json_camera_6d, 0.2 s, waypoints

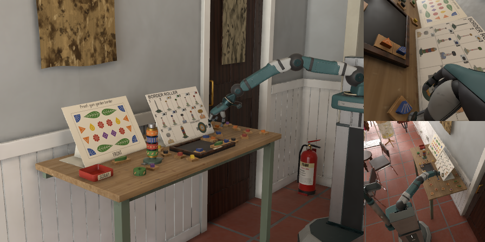R 197 24 2597, -5 91 41, -98 3 -19, 35, tips 15 12 124, 15 81 126, 7 43 74. Base. Camera 674, 0 -97 -23
{"arm": {"position": [0.197, 0.024, 2.597], "rotation": [0.182, 0.415, -0.891, -0.982, 0.032, -0.185], "gripper": 0.035, "thumb": [0.015, 0.012, 0.124], "index": [0.015, 0.081, 0.126], "middle": [0.007, 0.043, 0.074]}, "base": [0.000, 0.000, 0.000]}

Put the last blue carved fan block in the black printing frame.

{"arm": {"position": [0.196, 0.025, 2.597], "rotation": [0.182, 0.417, -0.891, -0.982, 0.034, -0.185], "gripper": 0.035, "thumb": [0.015, 0.012, 0.124], "index": [0.015, 0.082, 0.126], "middle": [0.007, 0.043, 0.074]}, "base": [-0.020, 0.000, 0.000]}
